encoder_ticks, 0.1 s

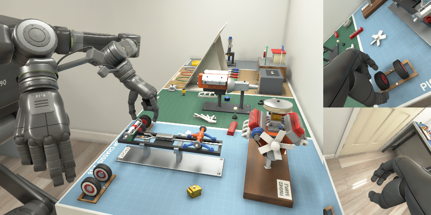R joints 138 52 -125 114 -107 89 -72, 513 -321 912, 0 0 -100, 62 -78 0, 19, tips 15 30 124, 24 64 125, 6 64 125, -10 40 66, -22 40 59. L joints 89 42 -83 123 46 -87 80, 491 119 817, 0 0 -100, -100 -1 0, 35, tips 15 -12 125, 15 -81 125, 6 -43 74, -10 -40 66, -21 -39 60. Torso joints 173. Base. Camera 790 -640 1181, -28 88 -38, 96 29 -2
3614,2643,626,3340,830,3056,1230,19,15,30,124,24,64,125,6,64,125,-10,40,66,-22,40,59,3059,2525,1103,3444,2572,1053,2963,35,15,-12,125,15,-81,125,6,-43,74,-10,-40,66,-21,-39,60,173,0,0,2048

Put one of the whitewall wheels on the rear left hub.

3614,2643,626,3340,830,3056,1230,20,15,30,124,24,64,125,6,64,125,-10,40,66,-21,40,59,3048,2523,1097,3442,2557,1058,2967,31,15,-17,124,15,-76,125,6,-43,74,-10,-40,66,-21,-39,60,173,0,0,2048
